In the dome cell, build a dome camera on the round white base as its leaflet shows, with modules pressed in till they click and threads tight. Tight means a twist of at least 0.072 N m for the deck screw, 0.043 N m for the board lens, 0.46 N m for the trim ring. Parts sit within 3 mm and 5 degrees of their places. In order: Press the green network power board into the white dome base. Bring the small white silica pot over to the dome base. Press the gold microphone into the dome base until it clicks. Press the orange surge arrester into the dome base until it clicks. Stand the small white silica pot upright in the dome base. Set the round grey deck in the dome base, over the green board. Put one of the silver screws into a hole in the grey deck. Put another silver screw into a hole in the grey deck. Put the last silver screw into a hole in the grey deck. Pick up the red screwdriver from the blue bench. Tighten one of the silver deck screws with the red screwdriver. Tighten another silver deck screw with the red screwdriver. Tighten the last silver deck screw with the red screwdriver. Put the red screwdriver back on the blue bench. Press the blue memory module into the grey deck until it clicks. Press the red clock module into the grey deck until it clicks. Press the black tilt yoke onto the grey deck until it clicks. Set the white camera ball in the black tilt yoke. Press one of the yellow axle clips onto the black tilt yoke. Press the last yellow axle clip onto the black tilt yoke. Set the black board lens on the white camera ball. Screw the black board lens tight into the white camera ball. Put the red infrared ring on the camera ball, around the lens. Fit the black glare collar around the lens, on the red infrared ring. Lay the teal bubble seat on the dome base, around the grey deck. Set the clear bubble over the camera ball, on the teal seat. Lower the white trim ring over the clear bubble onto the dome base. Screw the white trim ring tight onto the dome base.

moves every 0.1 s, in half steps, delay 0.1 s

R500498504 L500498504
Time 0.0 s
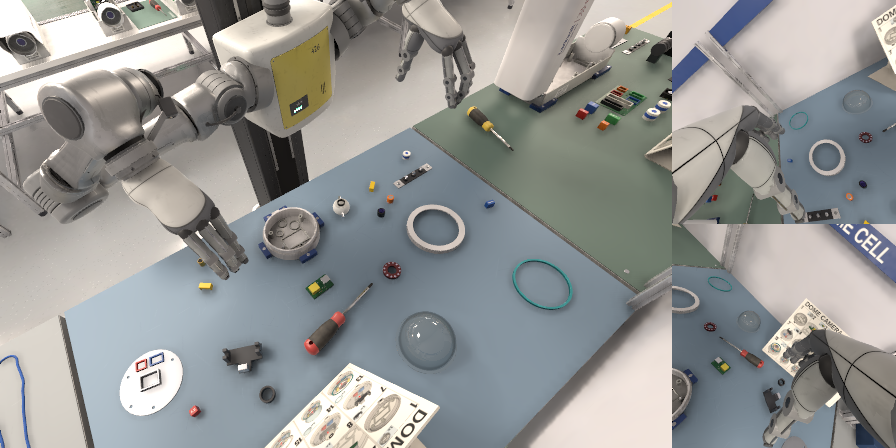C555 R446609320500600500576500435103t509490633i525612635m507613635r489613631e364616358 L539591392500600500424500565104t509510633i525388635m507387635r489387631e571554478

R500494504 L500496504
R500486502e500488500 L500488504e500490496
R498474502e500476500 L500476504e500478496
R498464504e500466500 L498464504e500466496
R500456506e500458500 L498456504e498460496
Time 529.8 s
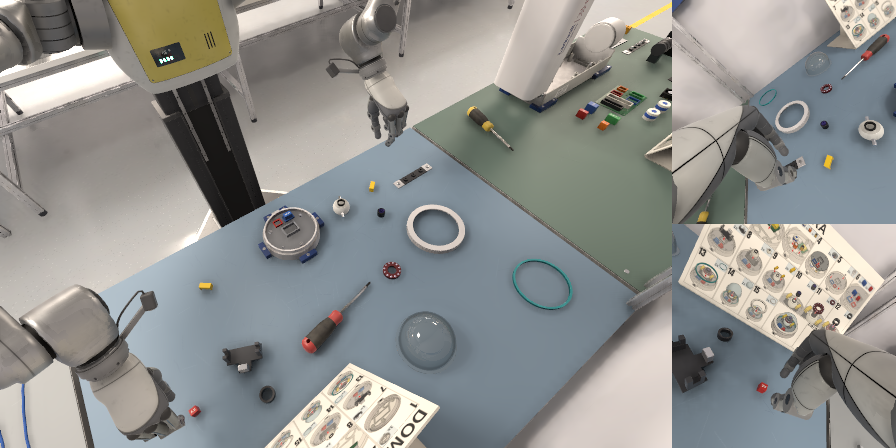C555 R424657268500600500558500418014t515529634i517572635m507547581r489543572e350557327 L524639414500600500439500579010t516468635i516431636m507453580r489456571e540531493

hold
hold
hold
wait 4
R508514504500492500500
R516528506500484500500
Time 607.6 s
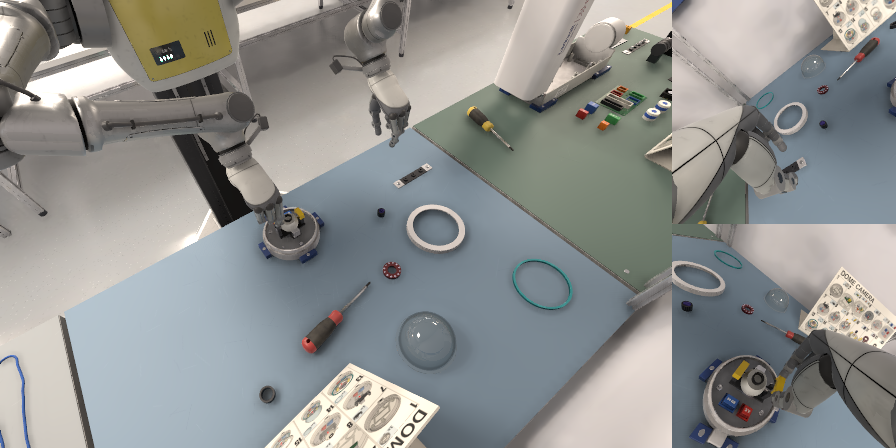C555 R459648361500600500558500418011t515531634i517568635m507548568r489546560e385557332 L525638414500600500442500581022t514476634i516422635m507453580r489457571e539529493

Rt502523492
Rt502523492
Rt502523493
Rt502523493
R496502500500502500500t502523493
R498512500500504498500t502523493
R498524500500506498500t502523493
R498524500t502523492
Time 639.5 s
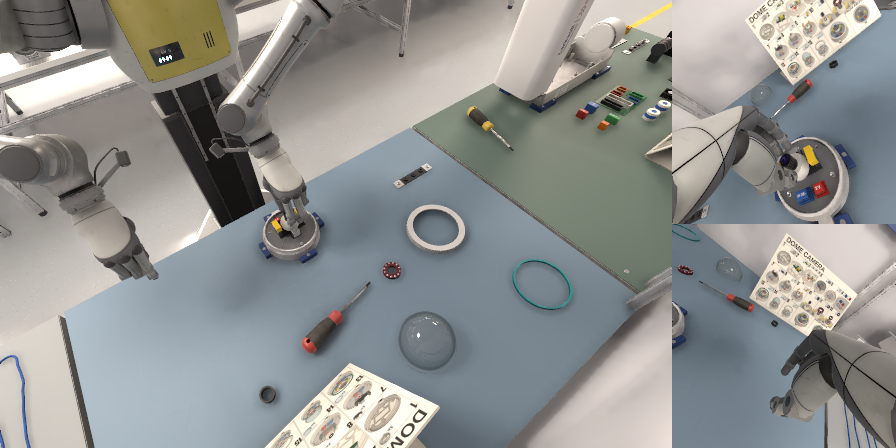C555 R403639327500600500558500419022t514524634i516577635m507547580r489543571e315541338 L466650366499600500428500569030t515472634i526426636m506426635r490456571e502540413

L500500504502390498500
L498498504502390500500
L498498504500388500500
L500500502500388500500
L500500502500390500500
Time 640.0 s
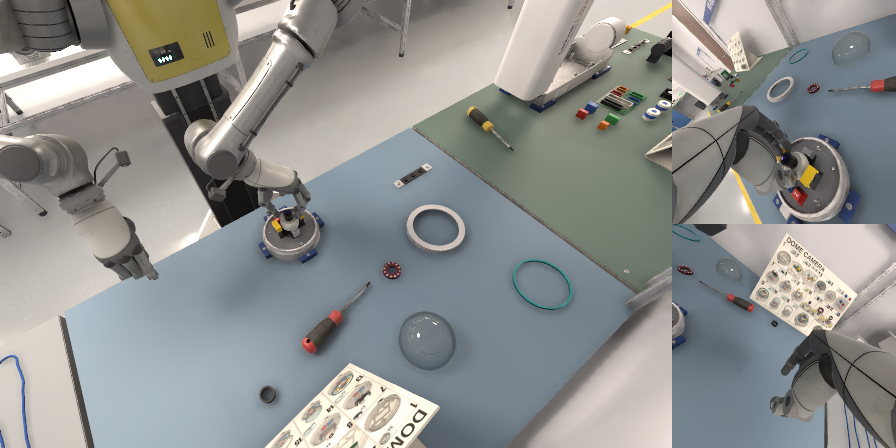C555 R403638327500600500558500419022t514524634i516577635m507547580r489543571e315541338 L466650366500600500403500476030t515472634i526426636m506426635r490456571e494553406

L500500502500390500500
L500500502500388500500
L500500502500388500500e514550508
L502500502500390502500
L502500502500390502500
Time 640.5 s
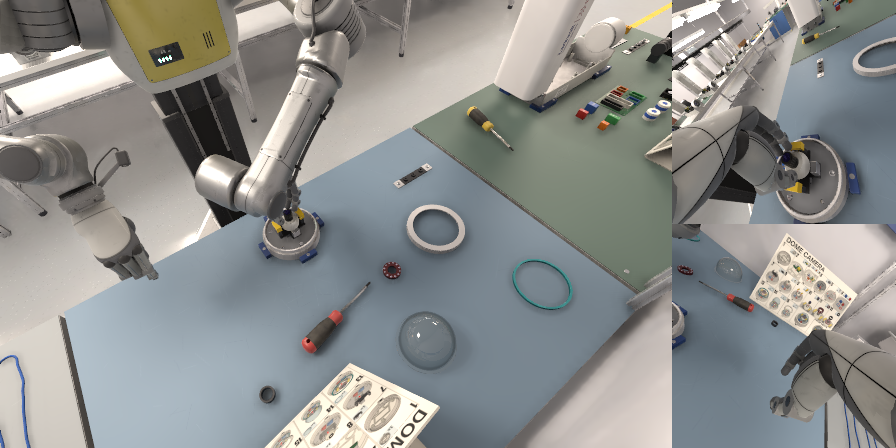C555 R403638327500600500558500419022t514524634i516577635m507547580r489543571e315541338 L465650366501600500469500405030t515472634i526426636m506426635r490456571e495567406

L504500504500390502500
L502498502500388500500
L502498502498388500500
L502500502498388502500
L504498504498388502500
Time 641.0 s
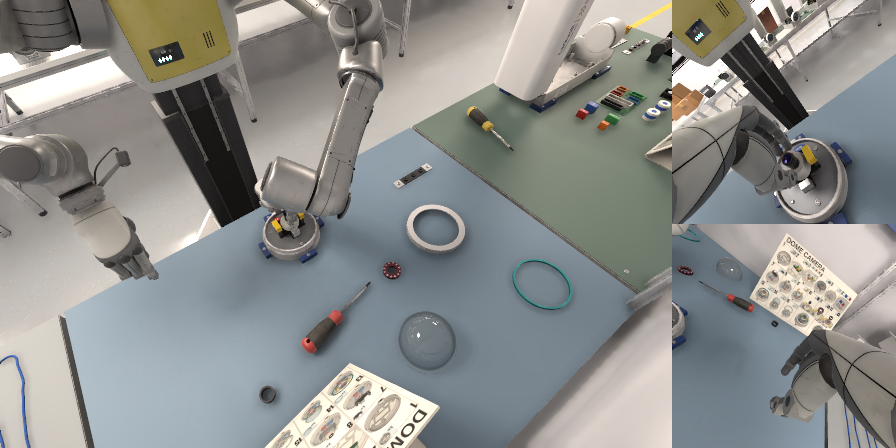C555 R403639327500600500558500419022t514524634i516577635m507547580r489543571e315541338 L465651365501600500564499423030t515472634i526426636m506426635r490456571e510576416

L504498504498390502500
L502498504498392502500e568494580
L502498504498406504500
L502496502496426504500
L502496502496458502500
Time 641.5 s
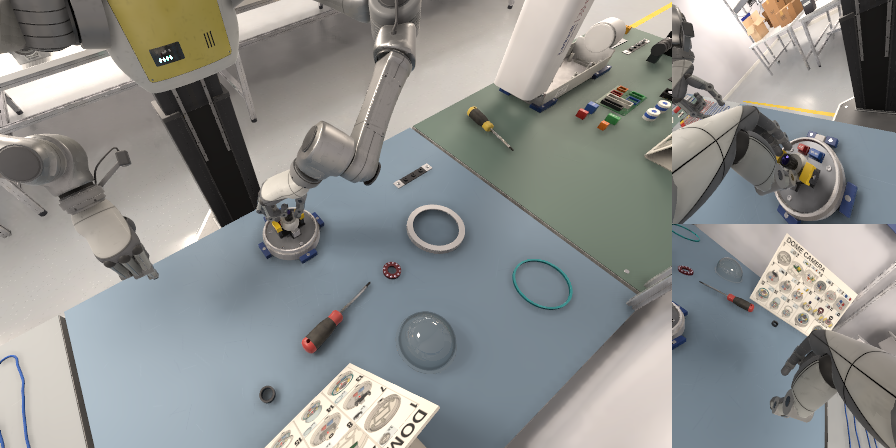C555 R403638327500600500558500419022t514524634i516577635m507547580r489543571e315541339 L466651365501600501599499514030t515472634i526426636m506426635r490456571e529574438

L500498504498484502500
hold
hold
L502498502t500499500i500503499m501501500
Lt501495500i500506499m501504500
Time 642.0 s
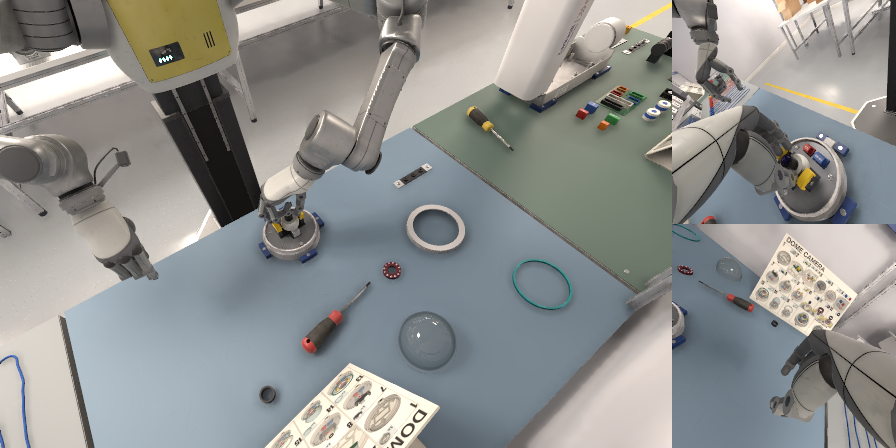C555 R403639327500600500558500419022t514524634i516577635m507547580r489543571e315541338 L466651365500600500596500526030t515472634i526426636m506426635r490456571e530574439

Li500506500
Lt501496500m500504500
Lt501496500i500504500m500505500
Li500505500
Lt501496500i500505500m500505500
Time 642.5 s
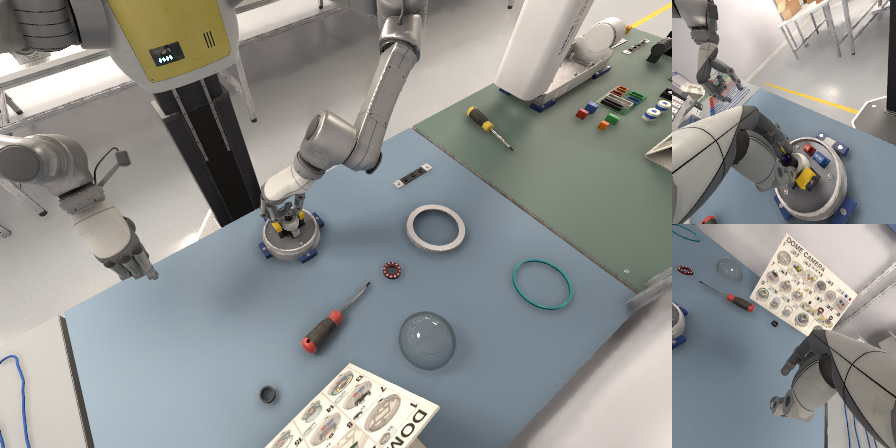C555 R403638327500600500558500419022t514524634i516577635m507547580r489543571e315541338 L466650365500600500596500526018t516467634i526434635m507432635r490456571e531574439

Lt500501500i499500500m500505500
Li500499500m500505500
Lm500505500
Lt501495499i500503499m500500499
Lt501490498i499505499m499501499r500500498
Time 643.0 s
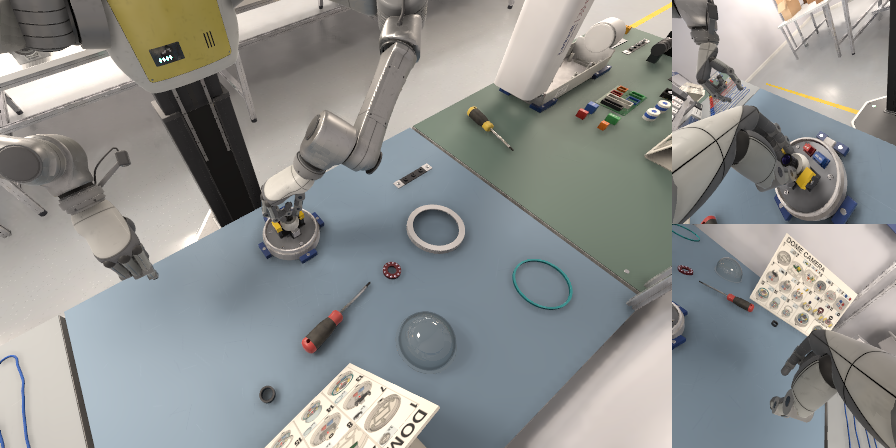C555 R403638327500600500558500419022t514524634i516577635m507547580r489543571e315541339 L466650365500600500597500526016t515468634i526434636m507438636r490456571e530574439

Lt501490498r500500497
Lt501492498m500503499
L500498504500504500500t501492498i499505498m500504498r500500497
L498500502500528500500t501490497i499506498r500500497
L498500502500554500500t500491497r500500497
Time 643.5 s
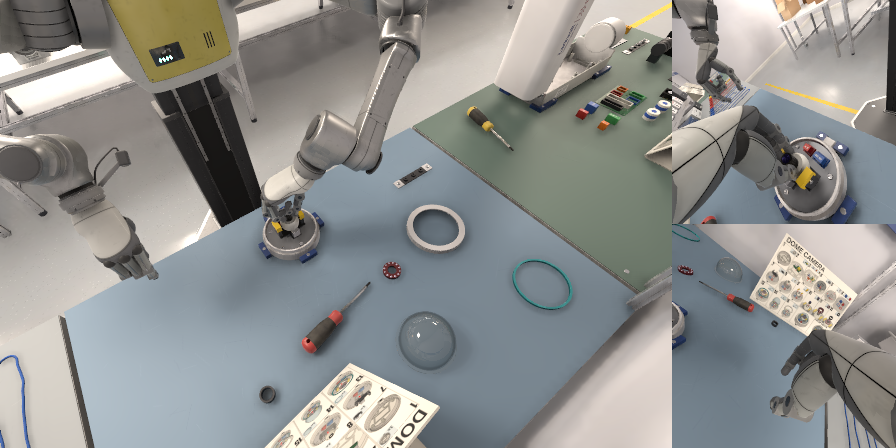C555 R403638327500600500558500419022t514524634i516577635m507547580r489543571e315541338 L466650365500600500597500523013t516465634i525436636m507438635r490456567e530575438

L498500502500582500500t500490497i499506498r500500497
L500500502500600498500t501488497i499507498m500504499r500499497
L498498502500610498500t501487496i499508497m500505498r500499497
L498498504500612498500t501486496r499499497
L498498504500612498500t500487496
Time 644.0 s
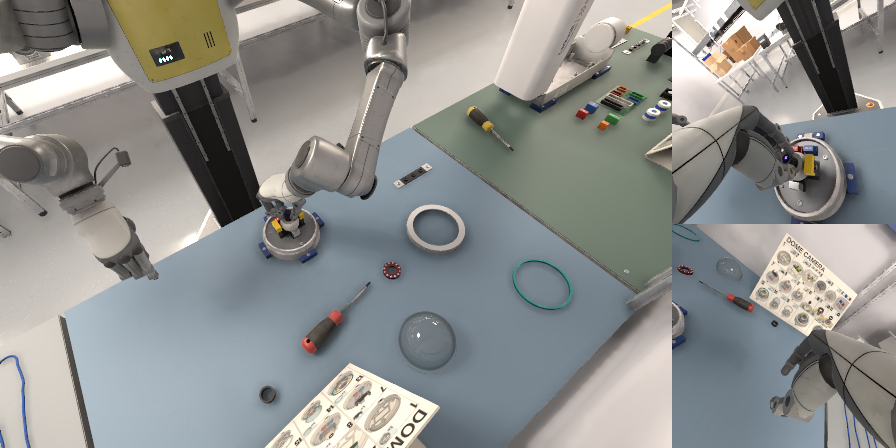C555 R403639327500600500558500419022t514524634i516577635m507547580r489543571e315541338 L466651365500600499588500453012t516465634i526436635m507438635r490455563e519577425

L498498504502612498500t500487496r499499498
L498498504502612498500t500487496r500498499
L498498504500612498500t500487496
L500498504500612498500t500487496
L500498504500610496500t500487496
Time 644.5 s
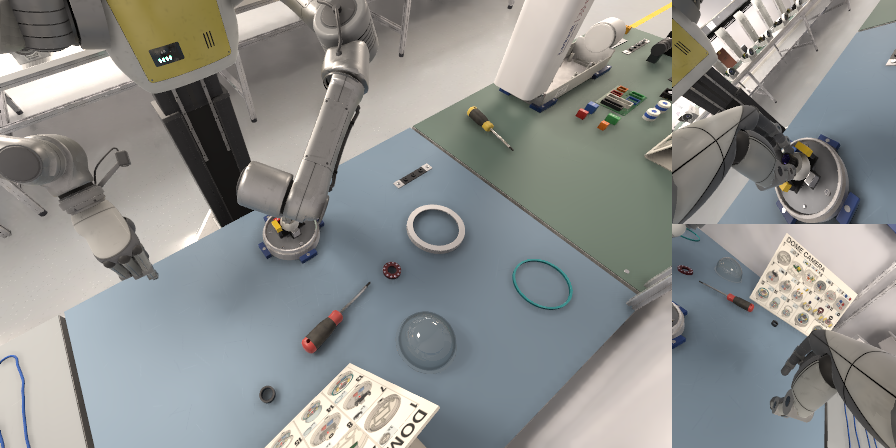C555 R403639327500600500558500419022t514524634i516577635m507547580r489543571e315541338 L465651366499600500507500400012t516465634i526436635m507438635r489453560e501572409

L500498504500610496500t500487496
L500498504500612498500t500487496e470442484
L500498504500612498500t500487496
L502498504500612498500t500487496
L502498504500612500500t500487496
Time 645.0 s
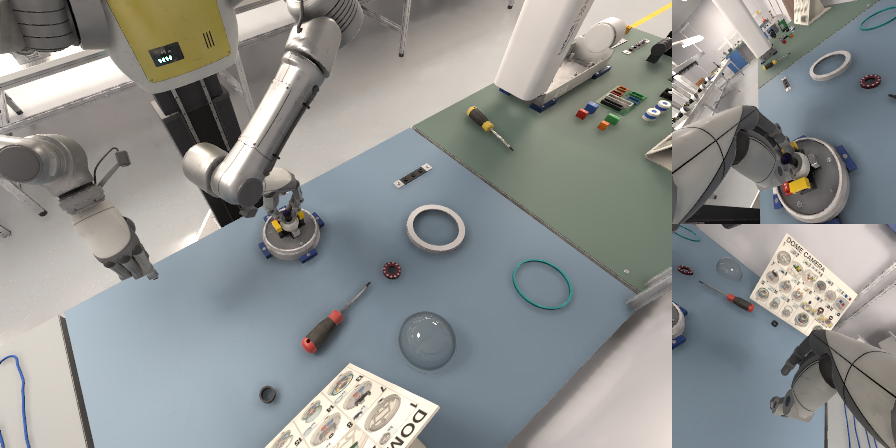C555 R403638327500600500558500419022t514524634i516577635m507547580r489543571e315541338 L465651366500600500420500440012t516465634i526436635m507438635r489453560e493558405

L502498502500612500500t500487496
L502498502500610500500t500487496
L500498502498610500500t500487496
L500498504498610500500t500487496
L502498504500610500500t500487496
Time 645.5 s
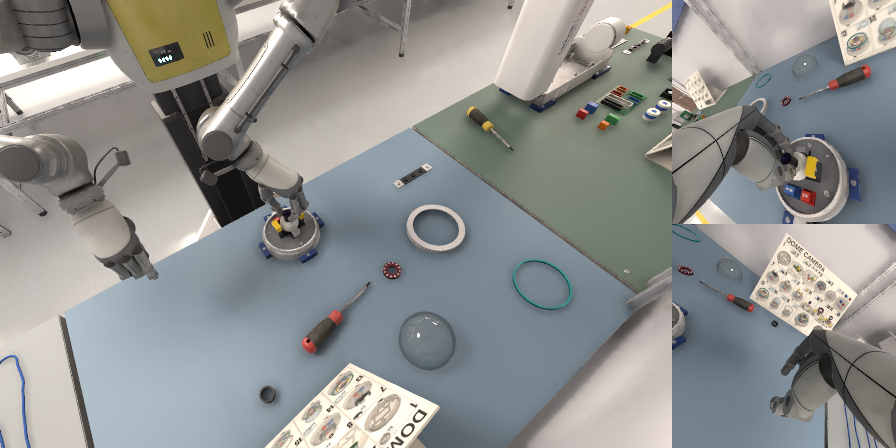C555 R403638327500600500558500419022t514524634i516577635m507547580r489543571e315541338 L466651366500600500407500537012t516465634i526436635m507438635r489453560e497545409

L502498504500610500500t500487496
L500498504500606502500t500487496e548466548
L502498504500592502500t500487496
L502498504498572502500t500487496
L500498504498540502500t500487496
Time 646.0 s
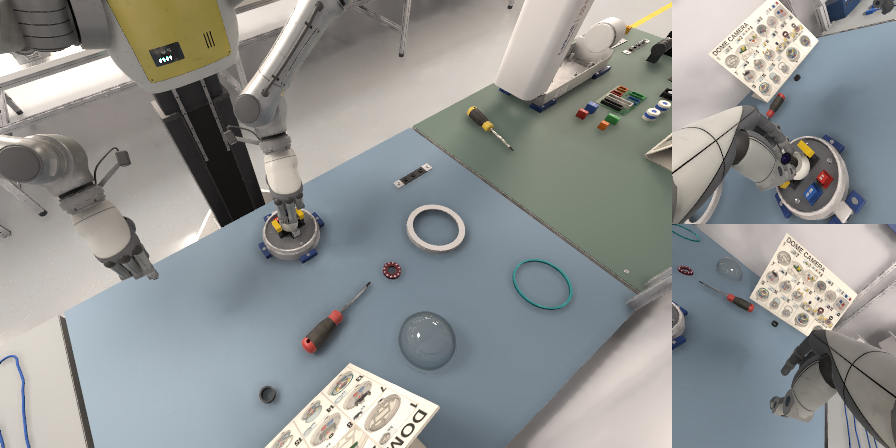C555 R403638327500600500558500419022t514524634i516577635m507547580r489543571e315541338 L466651366501600501477500597012t516465634i526436635m507438635r489453560e508535420

Lt500487496
Lt499489497i498507498m500504499
Lt499491497i499506498m500502499
Lt499493498i499505499
Lt500498499i500502499m500501499
Lt500500499i500500499m500501500
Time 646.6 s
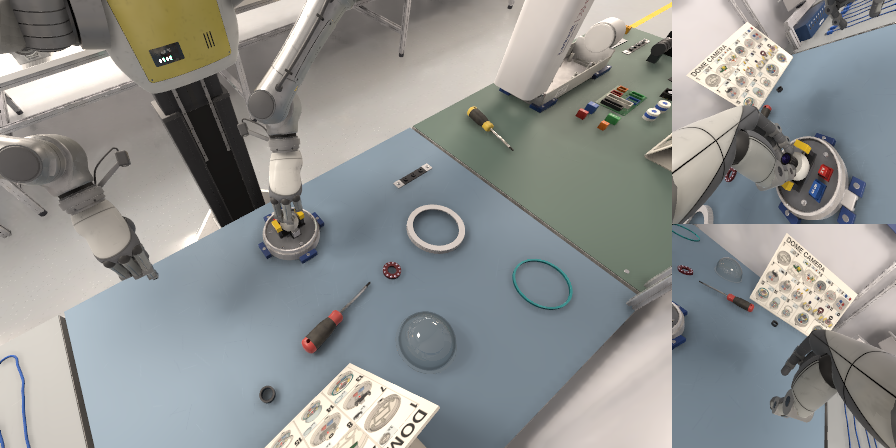C555 R403638327500600500558500419022t514524634i516577635m507547580r489543571e315541338 L466651366501600500495500600012t516465634i526436635m507437635r489453560e511533423

Lt500501500i500499500m500499500
Li500499500
Li500499500m500498500
Lt500502500i500497500m500497500
Lt499506500i500493500m500490500r500501503
Lt499506500r500503507
Lt499504500r500503507
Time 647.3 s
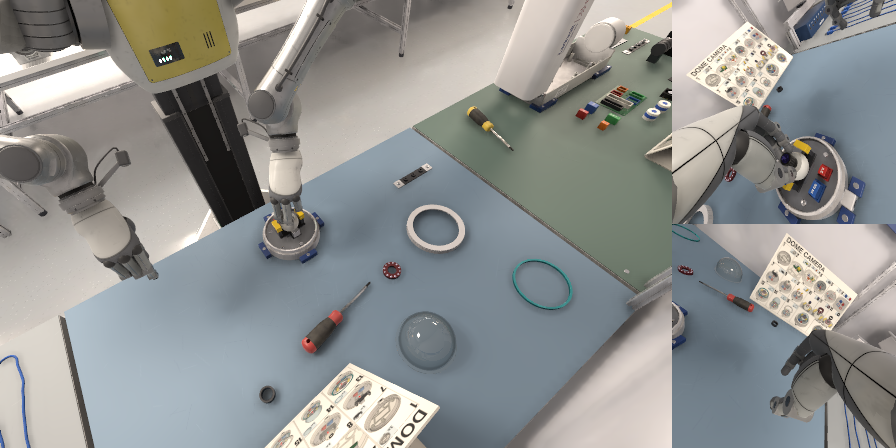C555 R403638327500600500558500419022t514524634i516577635m507547580r489543571e315541338 L466651366500600500494500600024t515470634i526430635m507430635r489454562e511534423

Lt500501500i499498500r500502507
hold
Lr500500503
hold
L502498502500496500500r500500501
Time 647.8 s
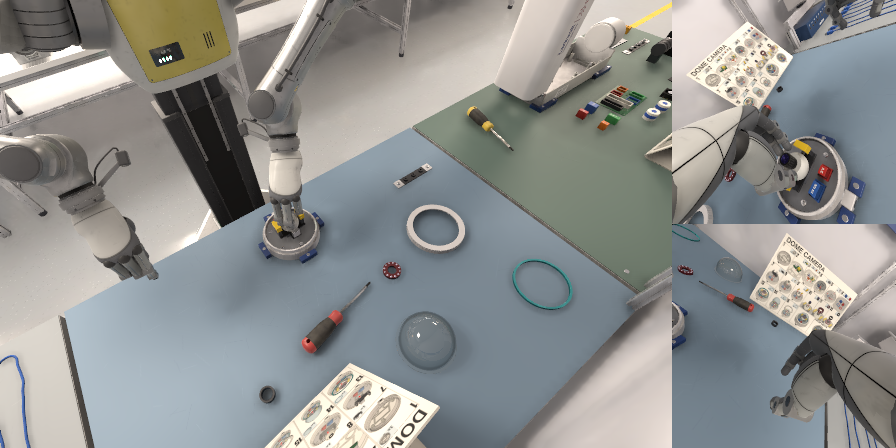C555 R403638327500600500558500419022t514524634i516577635m507547580r489543571e315541338 L466651366500600500494500600030t515473634i525427635m507426635r489456571e511534423

L502498502500474500500
L500498504500446500500e482518476
L498500504500418500500
L498500504500400500500
L498500504500392500500e448540450
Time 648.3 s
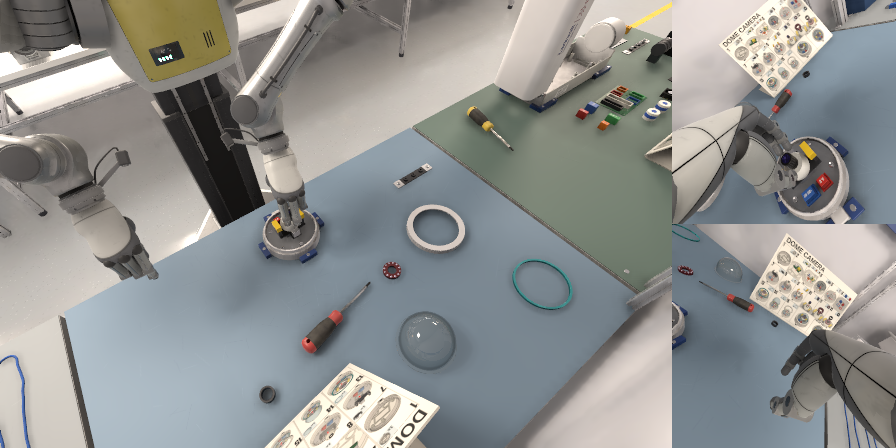C555 R403638327500600500558500419022t514524634i516577635m507547580r489543571e315541338 L466651366500600500451500587030t515473634i525427635m507426635r489456571e508537419

L498500504500390498500
L498498502502388498500
L498498504502388498500
L498500504502388498500
L498500502500390500500
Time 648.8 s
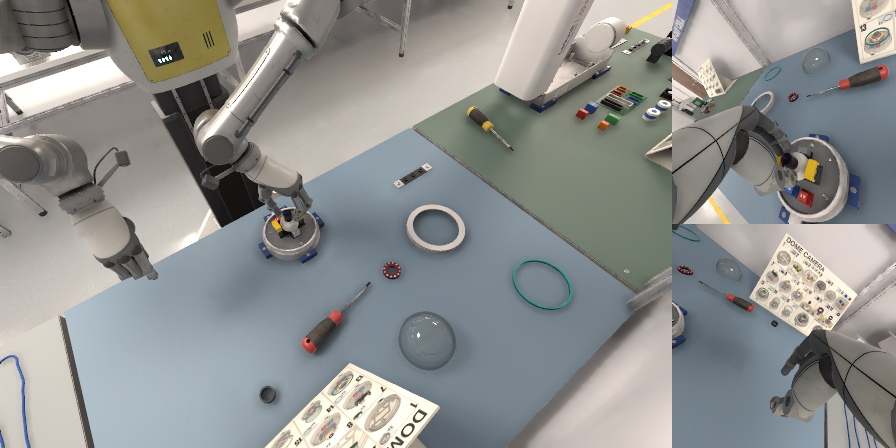C555 R403638327500600500558500419022t514524634i516577635m507547580r489543571e315541338 L466650366500600500400500506030t515472634i525427635m507426635r489456571e497548408

L498500502500390500500
L500500502500390500500
L500500502500388500500
L500500502500388500500
L500500502500390502500
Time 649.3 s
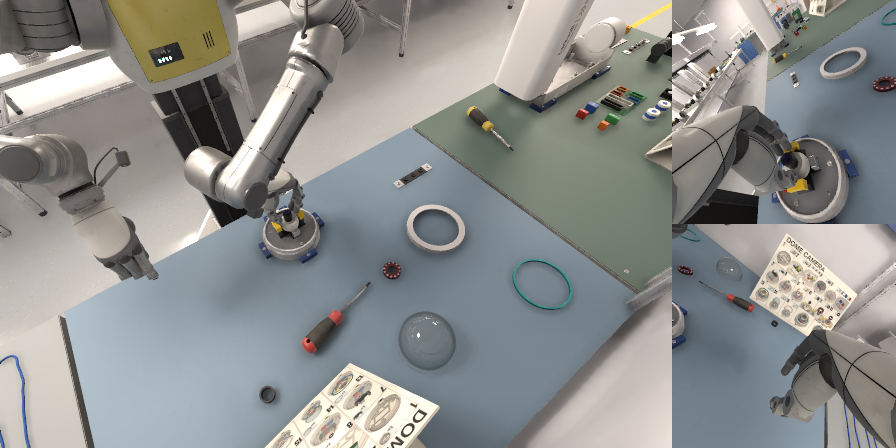C555 R403638327500600500558500419022t514524634i516577635m507547580r489543571e315541338 L465651366500600500442500418030t515472634i525427635m507426635r489456571e494563405

L502498502500390502500
L502498502500390500500
L502500504500390500500
L502500504498390502500
L504498502498388502500e570522556
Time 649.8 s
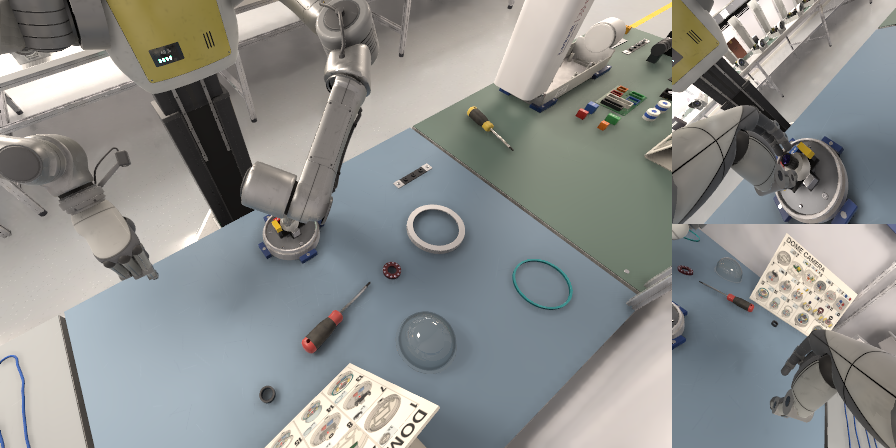C555 R403638327500600500558500419022t514524634i516577635m507547580r489543571e315541338 L465651365501600501537500407030t515472634i525427635m507426635r489456571e503575411

L504498502498388502500
L502498502498388502500
L502498504498388502500
L502498504498392502500
L502496504496408502500
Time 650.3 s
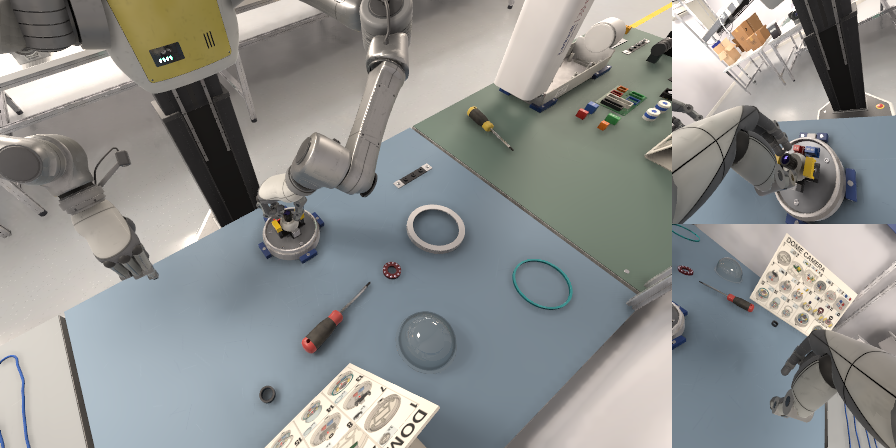C555 R403638327500600500558500419022t514524634i516577635m507547580r489543571e315541339 L466651365502600501598499483030t515472634i525427635m507426635r489456571e522578429

L502496504496428504500
L500498502498458504500
L500498502498484502500
hold
hold
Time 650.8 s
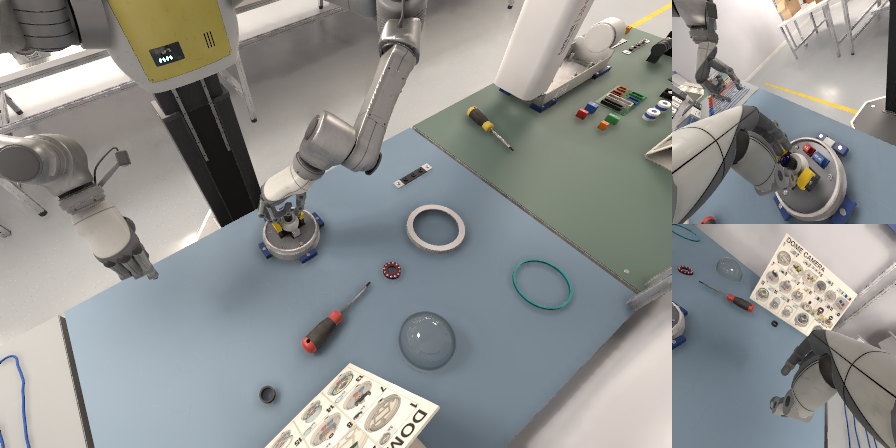C555 R403638327500600500558500419022t514524634i516577635m507547580r489543571e315541339 L466650365500600500597500526030t515472634i525427635m507426635r489456571e530575439

Lt500499500i500501500m500501500
Lt501496500i500504500m500504500
hold
Lt501496500i500504500m500504500
Lt501497500i500504500m500504500
Lt500497500i500504500m500504500
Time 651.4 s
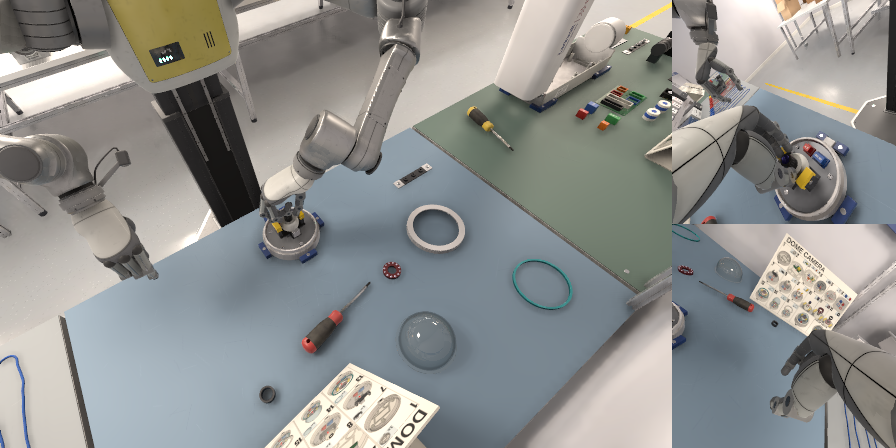C555 R403638327500600500558500419022t514524634i516577635m507547580r489543571e315541339 L466650365500600500597500526022t515469634i525430635m507430635r489456571e531575440

Lt500497500i500504500m500504500
Lt501497500i500504500m500504500
Lt500501500i500505500m500504500
Li500499500m500504500
Lt500495499i500502499m500501499
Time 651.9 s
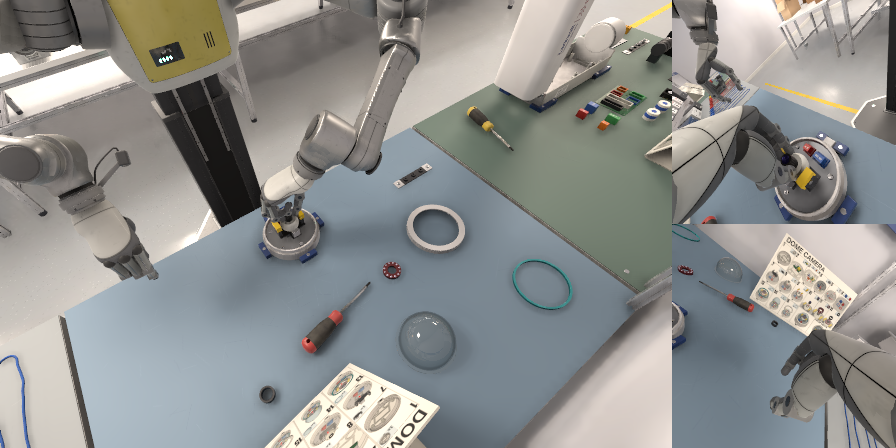C555 R403638327500600500558500419022t514524634i516577635m507547580r489543571e315541339 L466650365500600500597500526015t516467634i526436636m507436635r489456571e531575440

Lt501487497i499503499m499502499r500500498
Lt502485496i499506498m499503498r500500497
Lt501488497r500500497
L500500502500504500500t501489497i499508498m500506498r500500497
L500500502500526500500t501489497r500500497
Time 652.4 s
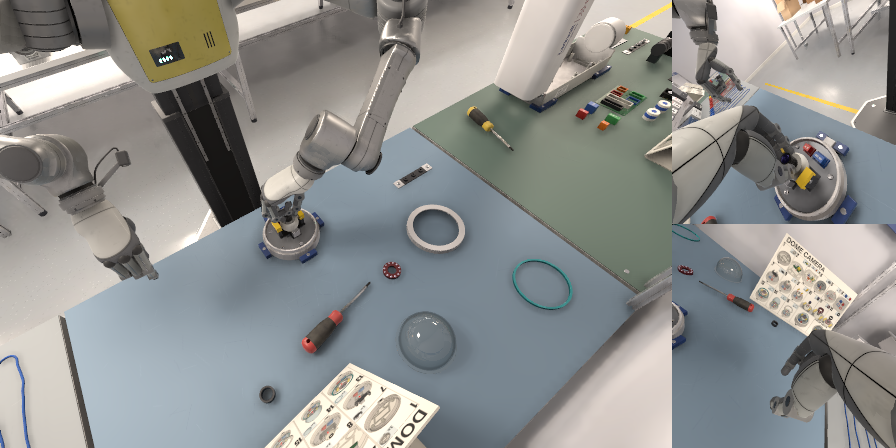C555 R403638327500600500558500419022t514524634i516577635m507547580r489543571e315541339 L466650365500600500597500526012t516464634i526435635m506436635r489456568e531575440

L500500504500554500500t501488497r500500497
L498500502500582500500t501486496i498508497r500499497
L498500502500600500500t501484495m500506497r500499497
L498500502500608498500t501483495i498509497r500499497
L498500504500612498500t501484495r500499497
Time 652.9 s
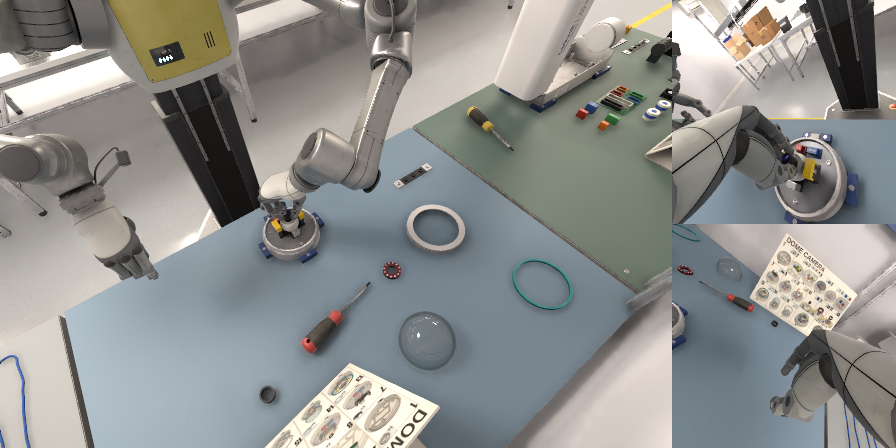C555 R403639327500600500558500419022t514524634i516577635m507547580r489543571e315541338 L466651365499600499593501463012t516464634i525436635m507437635r489455563e519579425

L498498504502612498500t501484495
L498500504502612496500t501484495r500499498
L498500504500612496500t501484494r500499499
L498500504500612498500t501484494
L498500504500610498500t501484495
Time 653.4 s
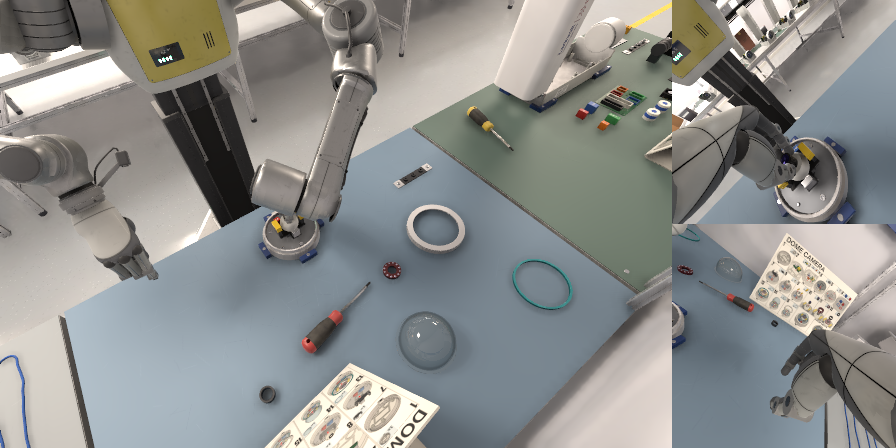C555 R403639327500600500558500419022t514524634i516577635m507547580r489543571e315541338 L465651365499600499527500404012t516464634i526436636m507437635r489454560e504575412

L500498504500610496500t501484495
L500498504500612496500t501484495
L500498506500612498500t501484495
L500498504500612498500t500484495e484446492
L502500504500612498500t500484495
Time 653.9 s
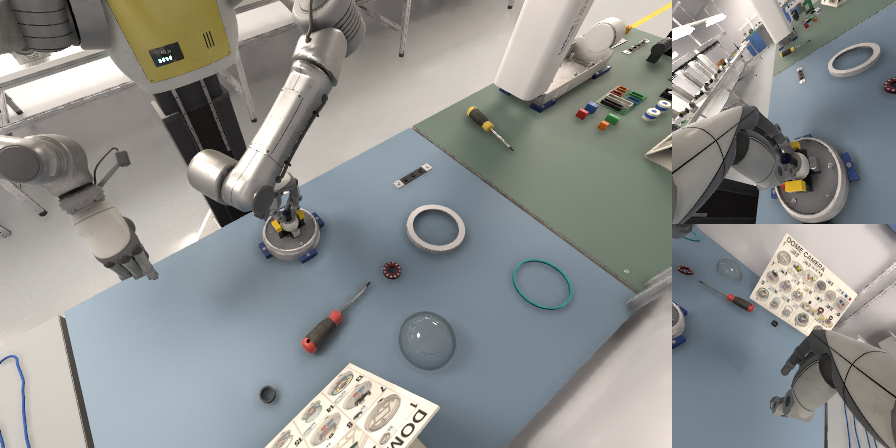C555 R403639327500600500558500419022t514524634i516577635m507547580r489543571e315541338 L465651366499600500433500426012t516464634i526436636m507437635r489454560e494563405

L502498504500612500500t500484495
L502498504500610500500t500484495
L502500504500610500500t500484495
L502498504500612500500t500484495
L502498504498612500500t500484495e536450534
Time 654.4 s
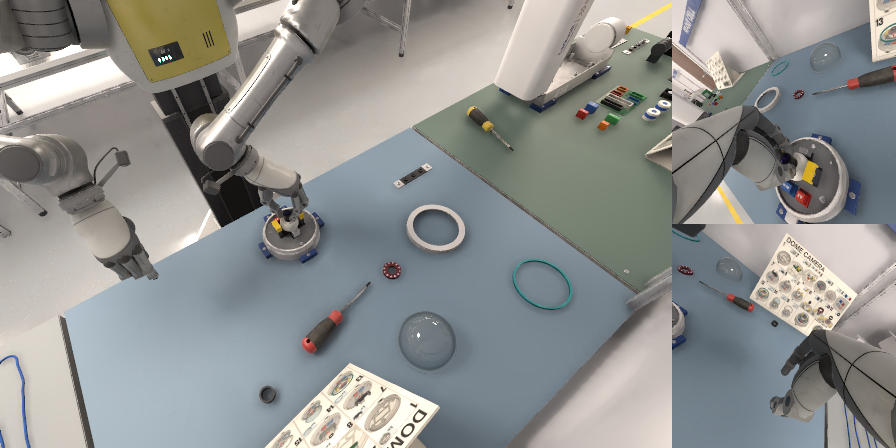C555 R403638327500600500558500419022t514524634i516577635m507547580r489543571e315541338 L466651366500600501401500517012t516464634i525436636m507437635r489454560e497549408

L500500504498612500500t500484495i498509496
L500500504500610502500t500484495
L502498504500608502500t500484495e550464550
L502498504500594502500t500484495m500504498
L500498504498574502500t500484495i499512496m500502499
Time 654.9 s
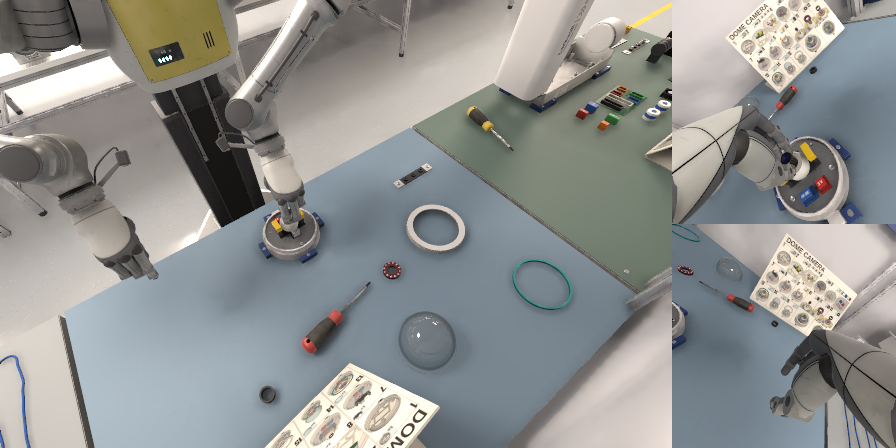C555 R403638327500600500558500419022t514524634i516577635m507547580r489543571e315541338 L466651365501600501461500592011t516464634i525435635m507439634r489454560e508537418

L498498504498544502500t500485495
Lt499485496m500500501
Lt499485496i497514496
Lt499485495
Lt499489496i498511496
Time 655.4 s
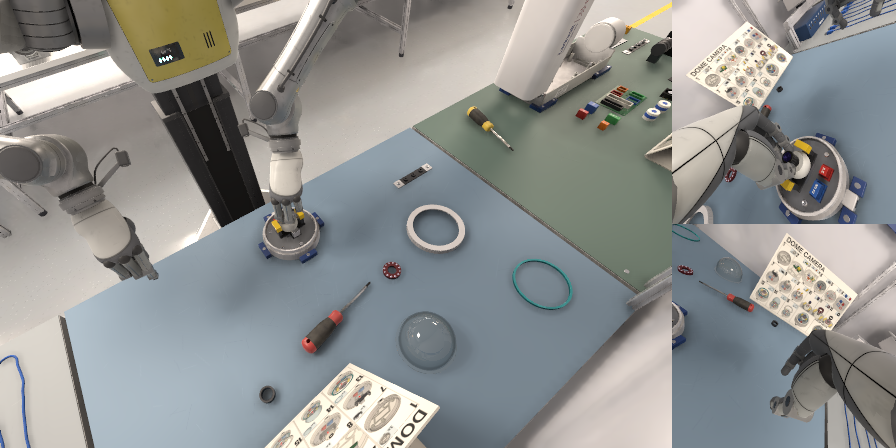C555 R403639327500600500558500419022t514524634i516577635m507547580r489543571e315541338 L466651365500600500495500600010t516463634i526434636m507441634r489454560e512534423

L498498508t500496499i500504499
Lt500501500i501500500
L498498508m500499500
Lt500501500i500500499
L500500506t500501500i500500499m500498500
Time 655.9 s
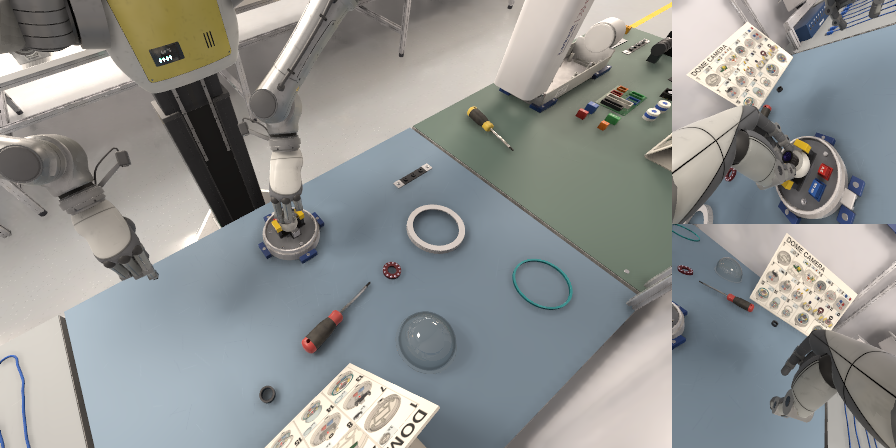C555 R403639327500600500558500419022t514524634i516577635m507547580r489543571e315541338 L466650366500600500495500600012t516464634i527432637m507440634r489454560e512534423

Lt499503500i500498499m500496500
Lt499507500i499494499m500489500r500501503
Lt499507500i499493499m500485501r500501506
Li499496500m500487501r500501506
Li500500501m500496501r500501506
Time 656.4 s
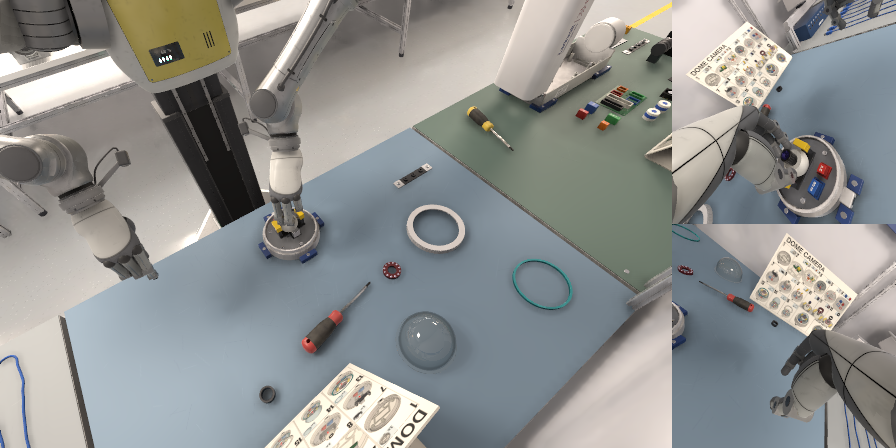C555 R403638327500600500558500419022t514524634i516577635m507547580r489543571e315541338 L466651366500600500495500600029t515471634i526425635m506427634r489455564e512534423

L500496502i500502500r500501505
L500484502i500502500r500501504
L500470504r500501503
L500460504
L500456502
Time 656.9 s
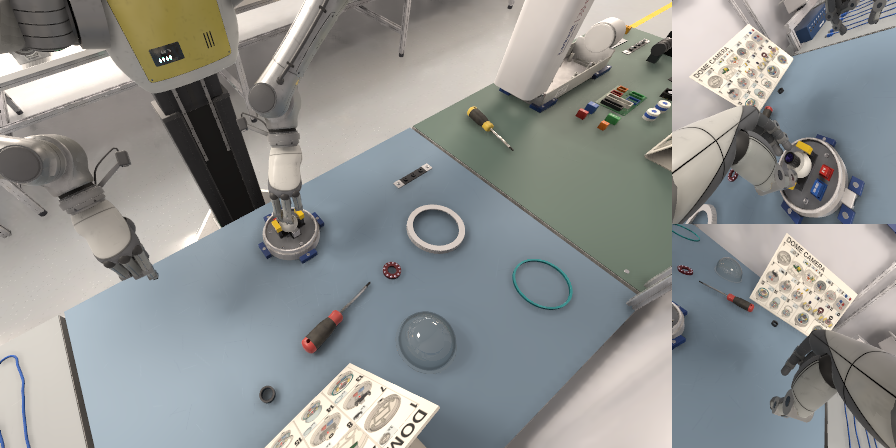C555 R403639327500600500558500419022t514524634i516577635m507547580r489543571e315541338 L466647366500600500495500600030t515472634i526426635m506426635r489456571e512532424

L500470502
hold
hold
hold
L500498504
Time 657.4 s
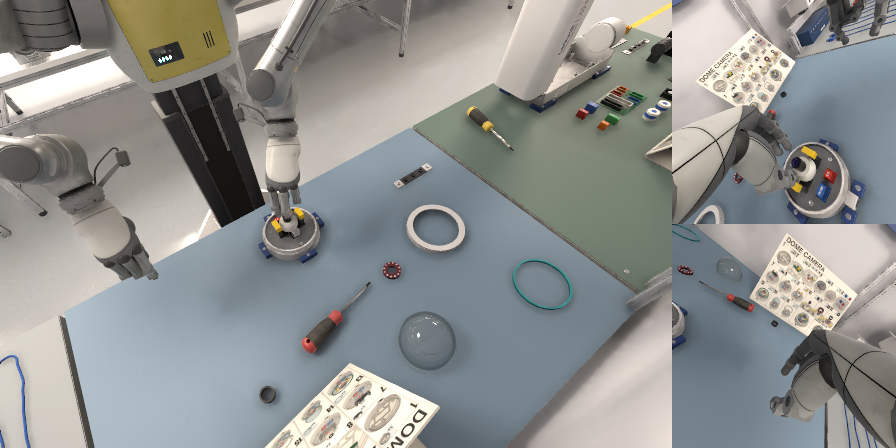C555 R403639327500600500558500419022t514524634i516577635m507547580r489543571e315541338 L466642366500600500495500600030t515472634i526426635m506426635r489457571e511526426

hold
hold
L500498506
hold
hold
hold
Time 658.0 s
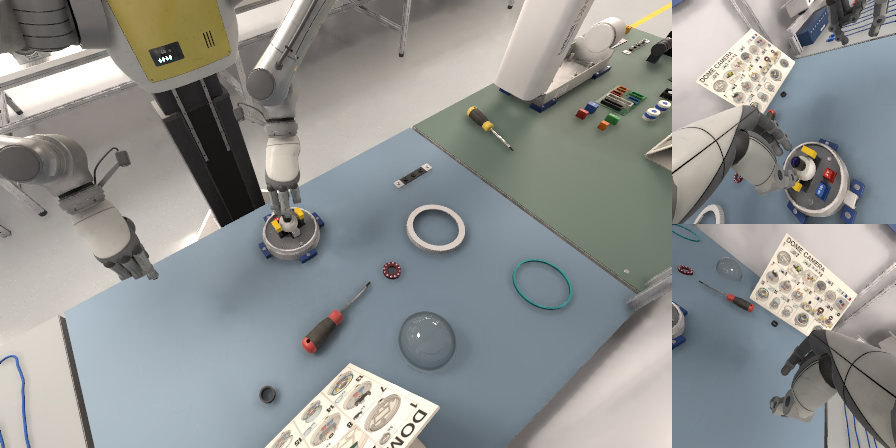C555 R403638327500600500558500419022t514524634i516577635m507547580r489543571e315541338 L466642367500600500495500600030t515472634i526426635m506426635r489457571e511526426

Lt500501500i500498500m500501500
Lt498509502i498488502m500509496
Lt496522502i496475502m499520477
Lt495532500i495470500m500526457
Lt495529497i494474497m500516455
Li494485497m501506470
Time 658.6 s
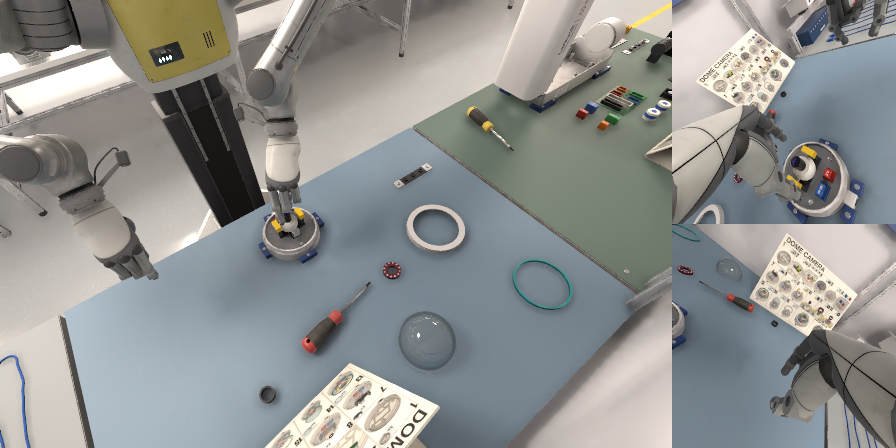C555 R403638327500600500558500419022t514524634i516577635m507547580r489543571e315541338 L466642367500600500495500600057t510498636i521398637m506451602r489457571e511526426

hold
Lm500500496
Lm500500498
L510502500500496500500t501495501i500503501
L528508492500490500500t501491501i500507501e500504498
L552516484500480500500t502489500i500510500
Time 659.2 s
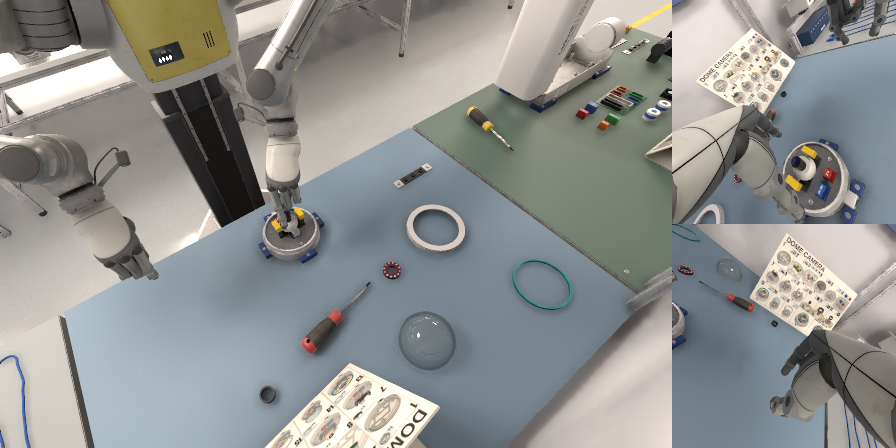C555 R403638327500600500558500419022t514524634i516577635m507547580r489543571e315541338 L466642366500600500494500600071t509509633i516390635m506453580r489457571e511526426

L576522476500470500500t502490500i500510500
L592528472498464500500t502491499i500509499
L600532470498462500500t502490496i500509496
L602532468498460498500t503490493i500510492
L600530466498460498500t503490490i500510490e506536490
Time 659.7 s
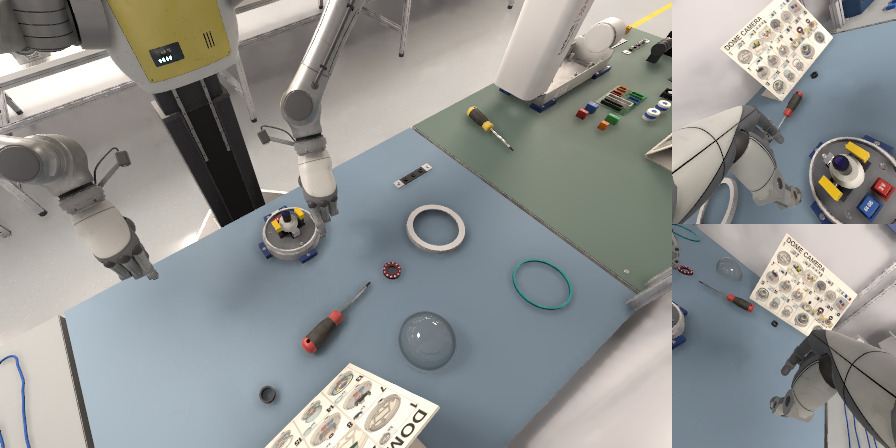C555 R403638327500600500558500419022t514524634i516577635m507547580r489543571e315541338 L486649359500600500468500595046t512492633i516407635m506453580r489457571e515532427

L600530466500460498500t501491496i500503500
L598530466500462498500t501485498i501514498m500500498r500500498
L594530470498464498500t500501500i500501497m501500500r501500500
L584526474498466500500t500502497m500500501r500500501
L570520478498472500500t499504498i499494500m500500501r500500501
